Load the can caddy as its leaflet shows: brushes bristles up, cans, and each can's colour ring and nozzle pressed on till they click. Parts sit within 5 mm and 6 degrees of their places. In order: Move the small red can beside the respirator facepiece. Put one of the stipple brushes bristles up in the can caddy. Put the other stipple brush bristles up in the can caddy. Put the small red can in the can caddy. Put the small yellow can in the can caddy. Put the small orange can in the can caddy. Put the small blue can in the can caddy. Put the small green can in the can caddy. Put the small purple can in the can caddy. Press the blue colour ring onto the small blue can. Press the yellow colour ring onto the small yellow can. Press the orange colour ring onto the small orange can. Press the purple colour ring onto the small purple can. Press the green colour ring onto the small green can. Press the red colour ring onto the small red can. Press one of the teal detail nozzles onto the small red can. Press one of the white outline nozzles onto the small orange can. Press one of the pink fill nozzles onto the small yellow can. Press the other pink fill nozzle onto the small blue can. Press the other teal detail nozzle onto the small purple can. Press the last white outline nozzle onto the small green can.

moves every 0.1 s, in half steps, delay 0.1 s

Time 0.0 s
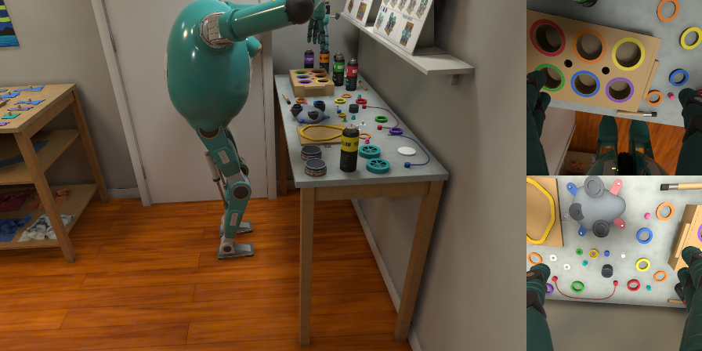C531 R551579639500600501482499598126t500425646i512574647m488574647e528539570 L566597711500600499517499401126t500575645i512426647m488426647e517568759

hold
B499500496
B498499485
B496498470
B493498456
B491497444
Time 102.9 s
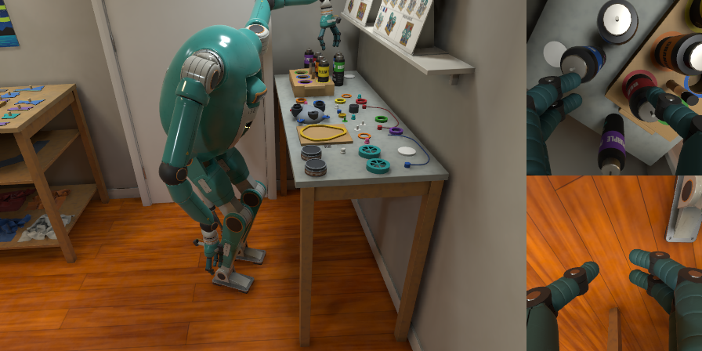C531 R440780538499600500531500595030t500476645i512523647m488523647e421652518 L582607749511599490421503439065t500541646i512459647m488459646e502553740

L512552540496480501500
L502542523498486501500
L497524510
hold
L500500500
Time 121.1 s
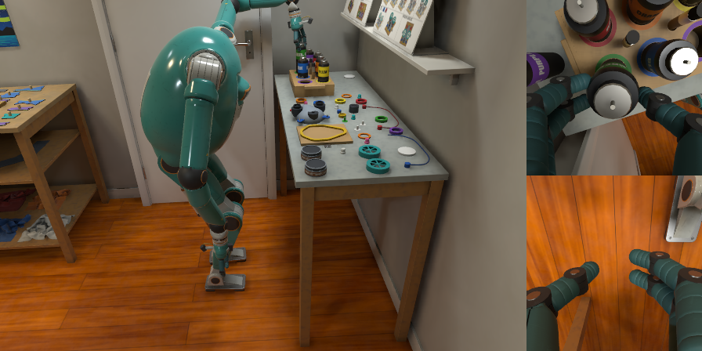C531 R449780536499600500497500600030t500476645i512523647m488523647e439652510 L544608745517598494465501407043t500530645i512470646m488470646e459554748

hold
L500520500
L500542500
L500546500
L500538500
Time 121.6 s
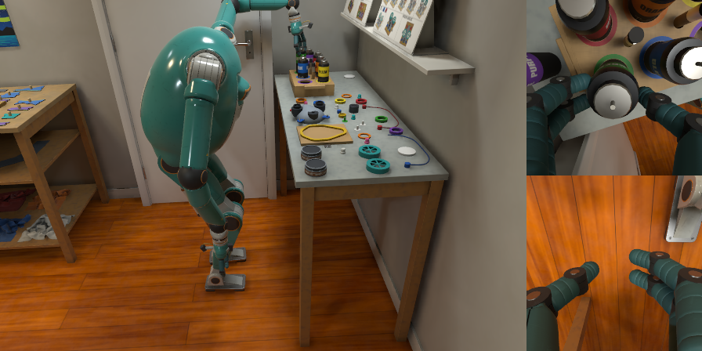C531 R449780536499600500497500600030t500476645i512523647m488523647e438652510 L544614745517598494465501407043t500530645i512470646m488470646e459554748

L500524500
L500514500t500477493i500519495m500519495
Lt500492498i500507499m500507499
Lt500501500i500499500m500499500
Lt500502500i500498500m500498500
Lt500503500i500497500m500497500
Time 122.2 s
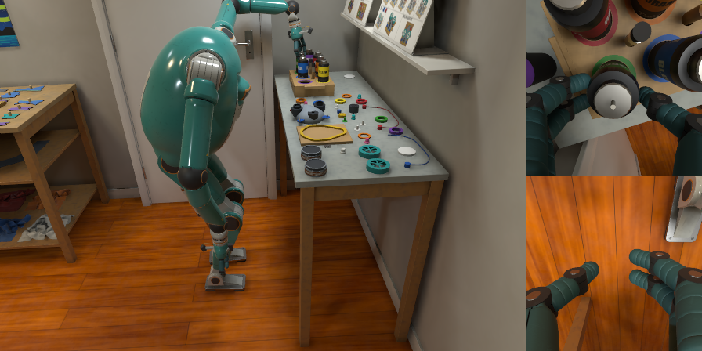C531 R449780536499600500497500600030t500476645i512523647m488523647e439652510 L544619745517598494465501407046t500532645i512468647m488469646e459555748

Lt500504500i500496500m500496500
Lt500506500i500493500m500494500
hold
Li500497500
hold
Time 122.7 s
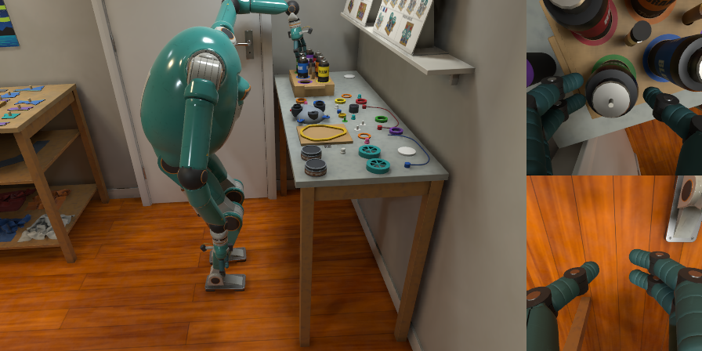C531 R449780536499600500497500600030t500476645i512523647m488523647e439652510 L544619745517598494465501407060t500539645i512461647m488462646e459555748

Lt500501501
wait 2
L500480500
L499460498
L500448500
L500444500t500502500i500498500m500497500
L503452501501492502500
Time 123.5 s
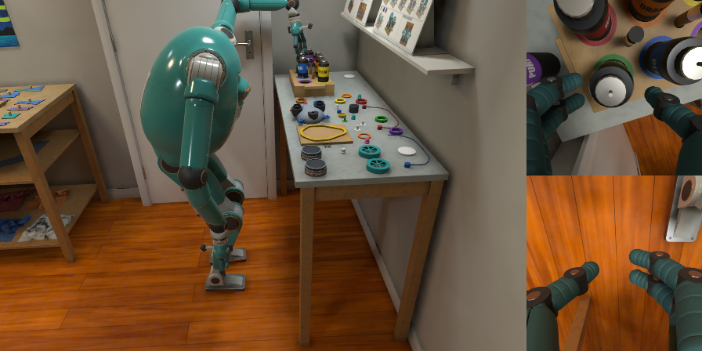C531 R449780536499600500497500600030t500476645i512523647m488523647e439652510 L544612745517598494465501406061t500540646i512461647m488462646e459554748

L506466506501480502500
L513480514499472503500t500501500
L518488521499468504500
L522494526501464504500
L524496532501464502500
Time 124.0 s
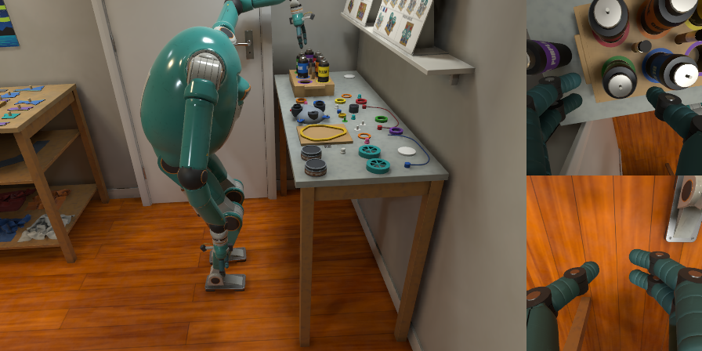C531 R449780536499600500497500600030t500476645i512523647m488523647e439652510 L547603748516599497484500401065t500541646i512460647m488459646e463556748

L523498535501464502500e531512498
L520500533501464502500
L517502532502464499500
L514506535502464499500
L512506534500464500500
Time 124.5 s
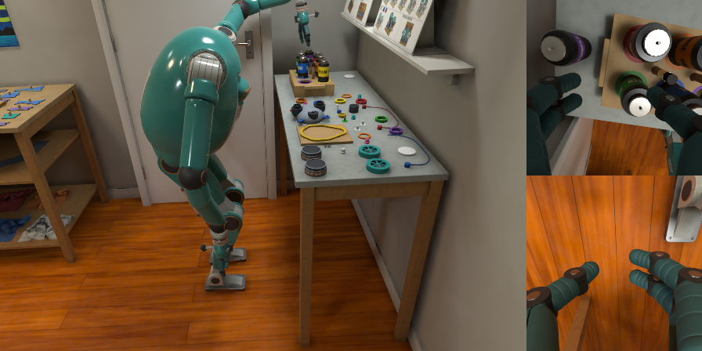C531 R449780536499600500497500600030t500476645i512523647m488523647e438652510 L553603757514599503519501402065t500542646i512460647m488459646e471560748

L509504533500464500500
L507506533501464497500
L506508536501464497500
L504508537501464497500
L506508536501466497500
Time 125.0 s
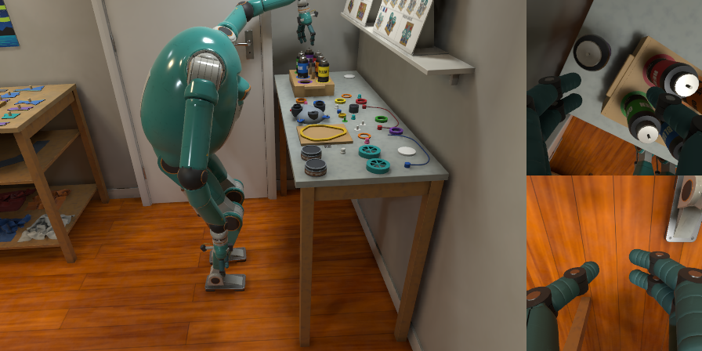C531 R449780536499600500497500600030t500476645i512523647m488523647e438652510 L555604767513599508551501414065t500542646i512460647m488459646e476562747

L506508536501466497500
L504506530501470497500
L502504518502484499500
hold
L500500500500500500500
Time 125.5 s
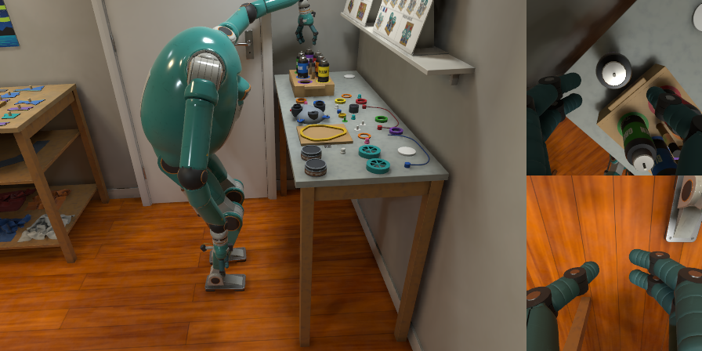C531 R449780536499600500497500600030t500476645i512523647m488523647e438652510 L556606775512599512573500431065t500542646i512460647m488459646e479564747

hold
L500502500
L503520503
L506536504
L508542504
L506538504
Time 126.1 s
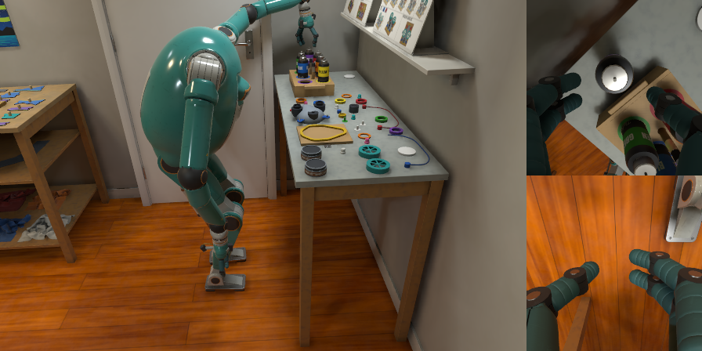C531 R449780536499600500497500600030t500476645i512523647m488523647e438652510 L557610776512599512573500431065t500542646i512460647m488459646e479565747

L505532502
L505528502t500496500i500504500m500504500
L503528503t500495500i500505500m500505500
L501526504t500495500i500505500m500505500
L503514501t500495500i500505500m500505500
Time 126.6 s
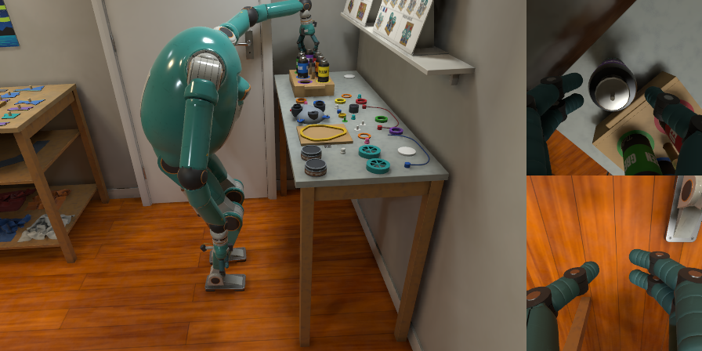C531 R449780536499600500497500600030t500476645i512523647m488523647e438652510 L558620777512599512573500431059t500539646i512462647m488462646e480568747

Lt500495500i500505500m500505500
Lt500495500i500505500m500505500
Lt500494500i500505500m500505500
Lt500498500i500501500m500505500
Lt500493498i500505499
L500500500t500481494i500514497m500513497
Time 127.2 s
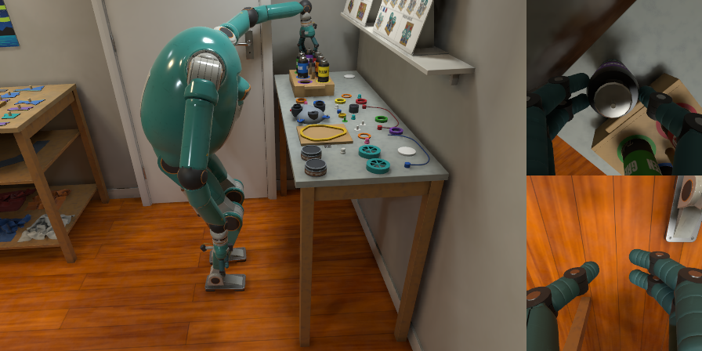C531 R449780536499600500497500600030t500476645i512523647m488523647e438652510 L559621777512599512573500431047t500532646i512468647m488468647e480569747

Lt500471489i500523494m500522494
Lt500469487i500525492m500524492
Lt500469488i500526492m500525492
L500496500
L498482501
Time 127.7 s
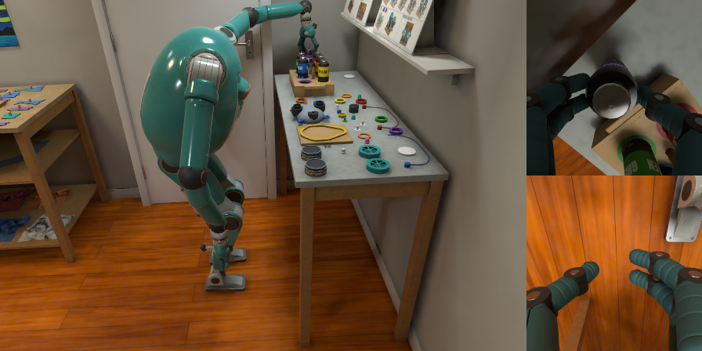C531 R449780536499600500497500600030t500476645i512523647m488523647e438652510 L559622777512599512573500431043t500529645i512469647m488469646e480569747

L495466498
L482446489
L466432480
L444432466
L429444453501498502500
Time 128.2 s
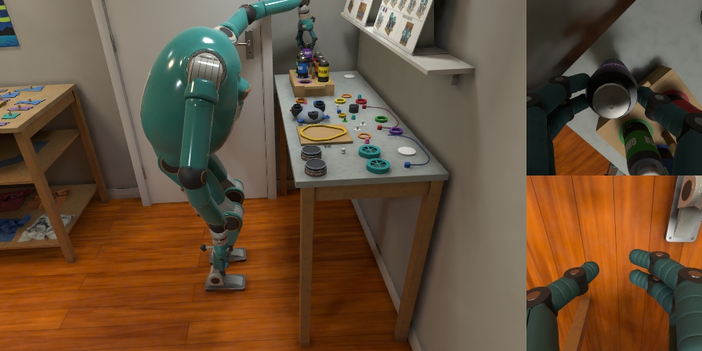C531 R449780536499600500497500600030t500476645i512523647m488523647e438652510 L555611775512598513573500431043t500529645i512469647m488469646e476564748

L421462443
L421478432
L426488422
L433492415e430468486
L443488408
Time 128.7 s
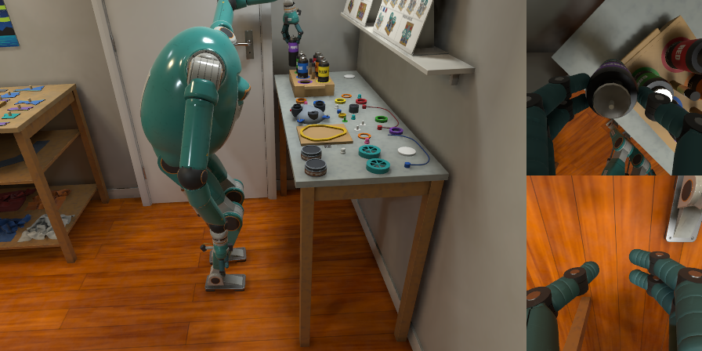C531 R449780536500600500497500600030t500476645i512523647m488523647e438652510 L534601758512598514573501432043t500529645i512469647m488469646e453550747

L456482403
L464476402
L471472404497500499500
L479476422
L485484444
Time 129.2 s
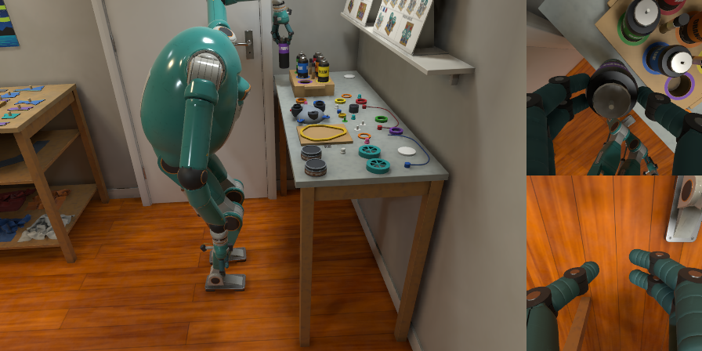C531 R449780536499600500497500600030t500476645i512523647m488523647e438652510 L522596732512598514573501432043t500529645i512469647m488469646e443546744

L493492468
hold
L502498499498502501500
hold
hold
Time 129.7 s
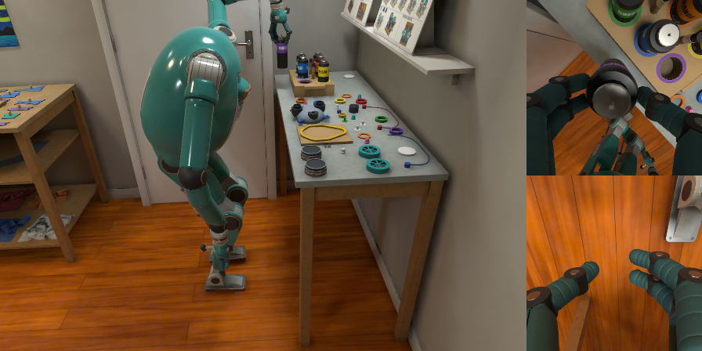C531 R449780536499600500497500600030t500476645i512523647m488523647e438652510 L520593725512598513573500432043t500529645i512469647m488469646e443546744

hold
B500496500
B500490500
L499498496 B501483500
B501477500
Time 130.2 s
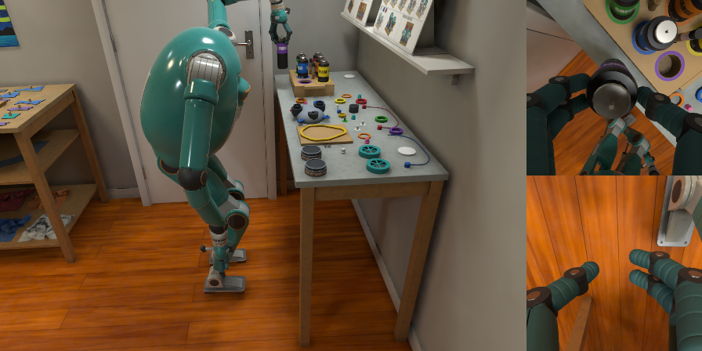C531 R449780533499600500497500600030t500476645i512523647m488523647e439652508 L520594723512598512573500431043t500529645i512469647m488469646e444546742

B501473501
B501470501
B501468501
B501467501
B501468501
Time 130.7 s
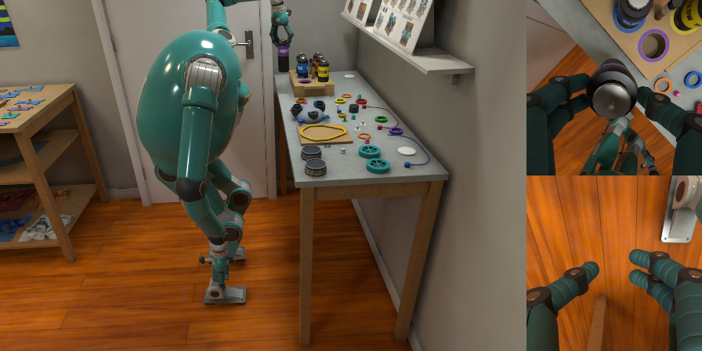C531 R451780517499600500497500600030t500476645i512523647m488523647e440652493 L521594706512598513573500432043t500529645i512469647m488469646e444546727

B501471500
B500475500
B500481500
B500487500
B501493500
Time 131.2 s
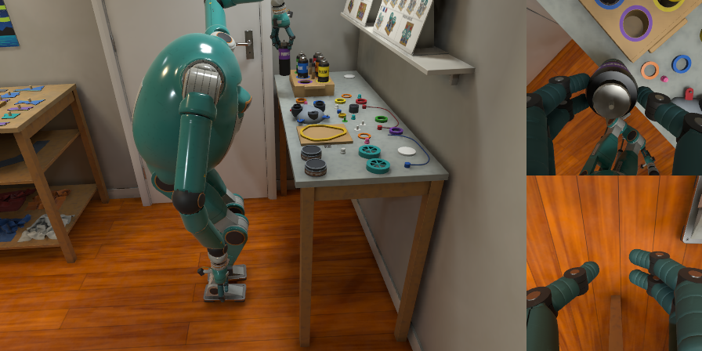C531 R452780503499600500496500600030t500476645i512523647m488523647e441652478 L521593692512598513573500432043t500529645i512469647m488469646e445546712

hold
hold
hold
hold
hold
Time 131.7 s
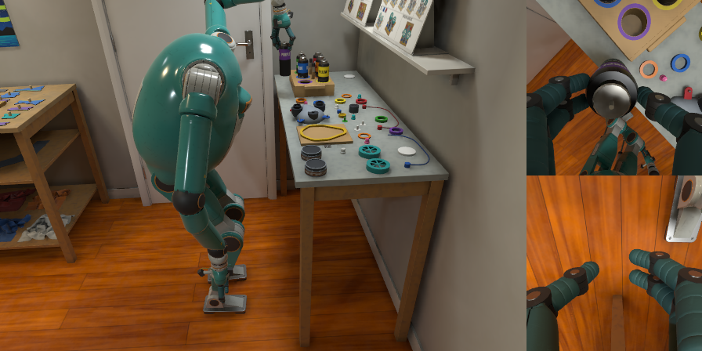C531 R452780502499600500496500600030t500476645i512523647m488523647e441652476 L521594692512598513573500432043t500529645i512469647m488469646e445546710

hold
hold
L518506509500502500500
L538516519500506500500
L556524527500510500500
L566528532500510500500t500470489i500526492m500526492
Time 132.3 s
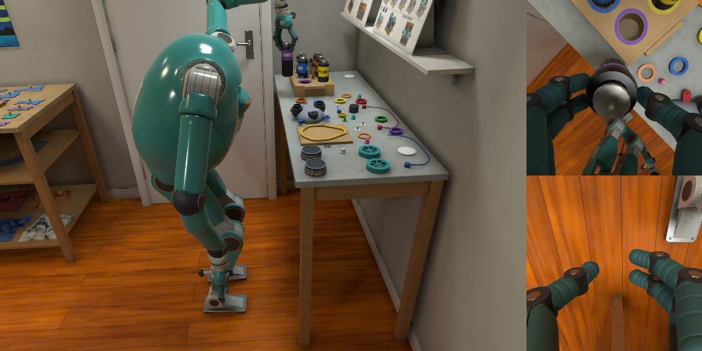C531 R452780502499600500496500600030t500476645i512523647m488523647e441652476 L526595693512598512571500430043t500529645i512469647m488469646e448547711

L569528533500510500500
L566528532502510499500
L553522526502508499500
L536514517501506497500
L518504509501504497500
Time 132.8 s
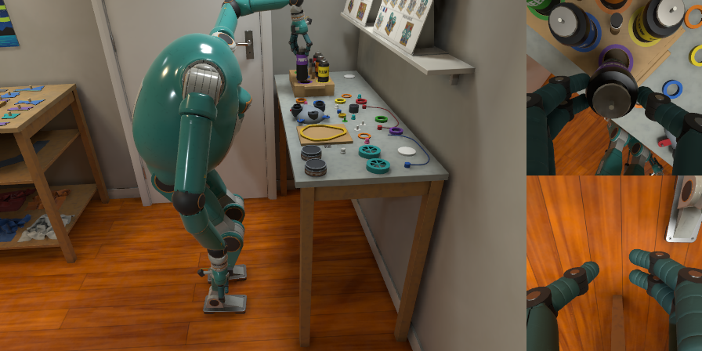C531 R452780502499600500496500600030t500476645i512523647m488523647e441652476 L543603702512599511565500424043t500529645i512469647m488469646e464555714

hold
hold
hold
L501506497
L503514497503500501500
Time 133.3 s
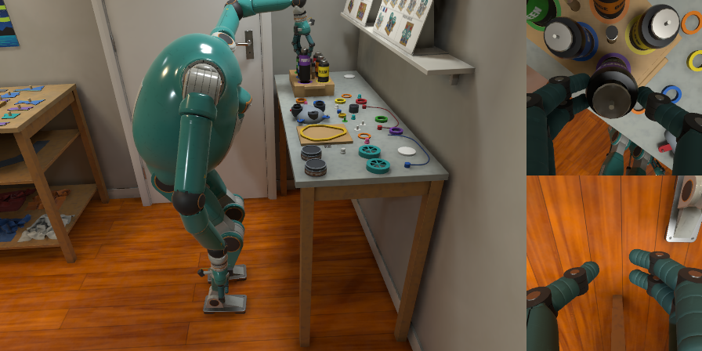C531 R452780502499600500496500600030t500476645i512523647m488523647e441652476 L546604703514598511563500423043t500529645i512469647m488469646e465556714

L501518497
L500514500500500500500
L498506501
hold
L500500500
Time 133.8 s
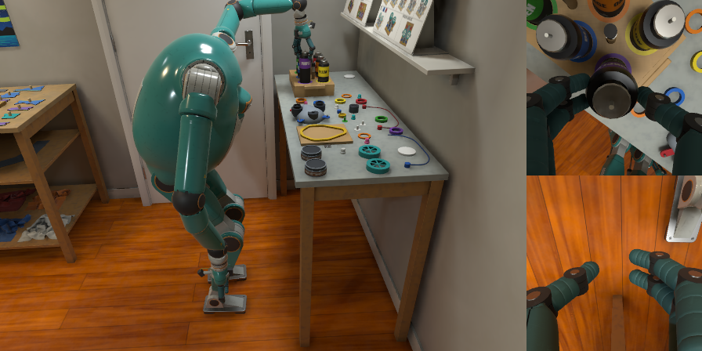C531 R452780502499600500496500600030t500476645i512523647m488523647e441652476 L546608702513598512563501423043t500529645i512469647m488469646e466557715

hold
hold
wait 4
L497520499
L498542501
L500546500
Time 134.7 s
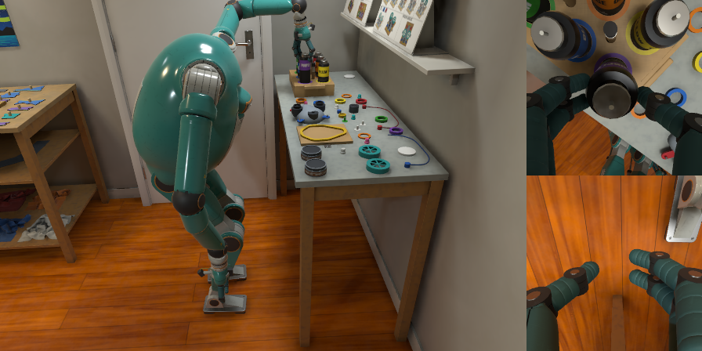C531 R452780502499600500496500600030t500476645i512523647m488523647e441652476 L546611702513598512563501423043t500529645i512469647m488469646e465557715

L500538500
L500526500
L500514500t500478493i500520494m500520494
Lt500492499i500507499m500507499
L499504498t500501500i500499500m500499500
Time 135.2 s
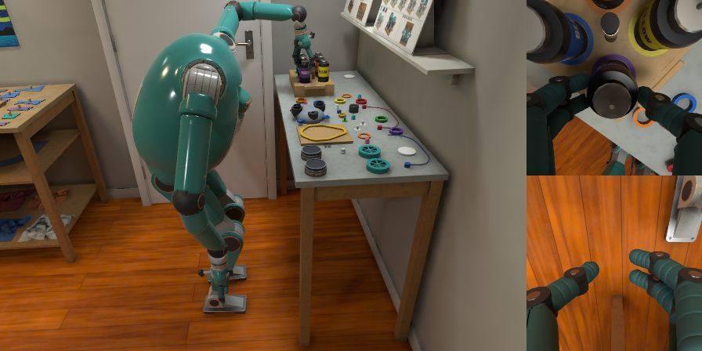C531 R452780502499600500496500600030t500476645i512523647m488523647e441652476 L546619703513598512563501423044t500530645i512469646m488469646e465558715

Lt500502500i500498500m500498500
Lt500503500i500497500m500497500
Lt500503500i500496500m500496500
Lt500507500i500494500m500494500
Li500496500m500496500
hold
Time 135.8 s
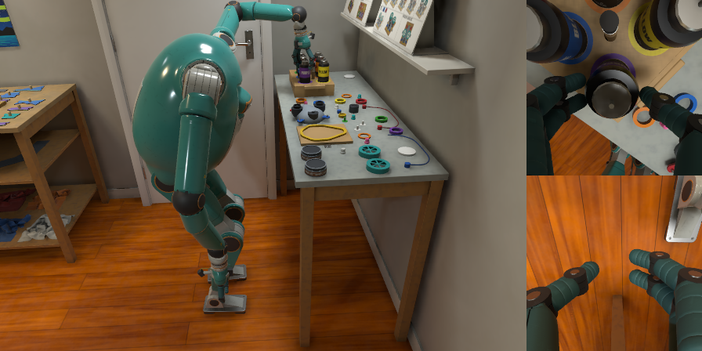C531 R452780502499600500496500600030t500476645i512523647m488523647e441652476 L546619702513598512563501423054t500535645i512463647m488464646e465558715

Lm500499500
hold
hold
L500482500
L500462500
L500450500
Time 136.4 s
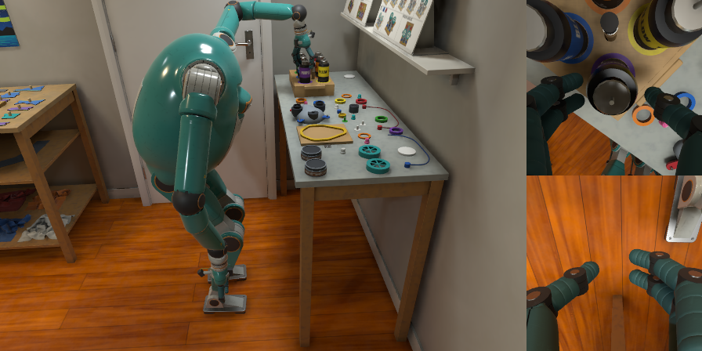C531 R452780502499600500496500600030t500476645i512523647m488523647e441652476 L546617702513598512563501423060t500539645i512462647m488462646e465558715

L500448500m500499500
L506450494499506503500
L515454482499514503500
L531474460498520505500
L542500439496526506500e568530494
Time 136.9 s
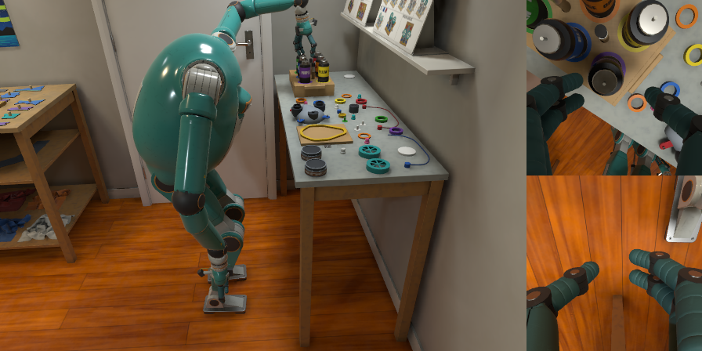C531 R452780502499600500496500600030t500476645i512523647m488523647e441652476 L548603699513599510558501418061t500539645i512462647m488461646e468558715

L542530431494530506500
L531550432494530506500
L517570439494528506500
L507580447496528506500
L500584451498526507500
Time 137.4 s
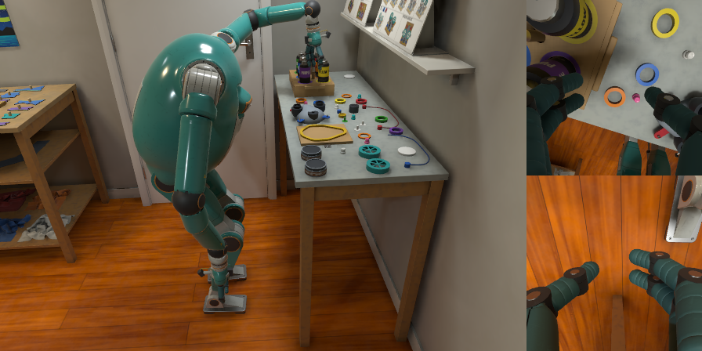C531 R452780502499600500496500600030t500476645i512523647m488523647e441652476 L556616681508600502533499406061t500540645i512462647m488461646e484567713

L499584449498526507500
L506578445498528507500
L510568444500526506500
L511554452501522504500
L509536465501516504500
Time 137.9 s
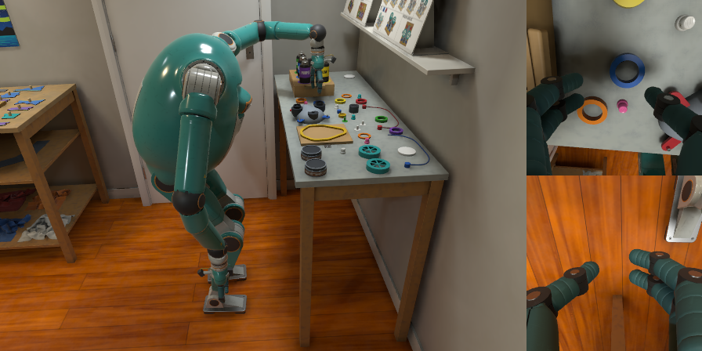C531 R452780502499600500496500600030t500476645i512523647m488523647e441652476 L557637666501600500508500400061t500540645i512462647m488461646e493578709

L504518482
L502504495500502500500
hold
hold
L500520500
L500540500
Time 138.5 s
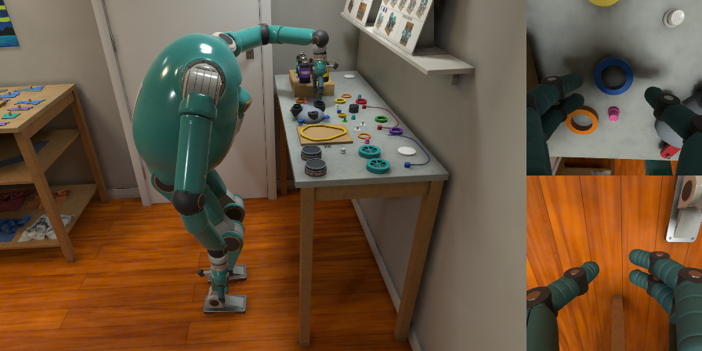C531 R452780502499600500496500600030t500476645i512523647m488523647e441652476 L558640663500600500503500400061t500540645i512462647m488461646e498582707

L500538500
L500526500t500496500i500504500m500504500
L500520500t500495500i500505500m500505500
L500518500t500495500i500505500m500505500e500500500
L500512500t500495500i500505500m500505500
